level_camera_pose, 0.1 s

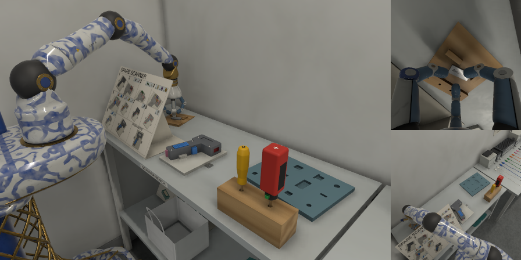R -127 477 1235, -1 100 1, 92 1 -39, 32, tips 0 -24 132, 21 12 132, -21 12 132. Base. Camera 1303, -2 42 91, 100 5 0
R468619559499600501592501461032t500500500i500500500m500500500 B500500500

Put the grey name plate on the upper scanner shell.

R468620559499600501592501461032
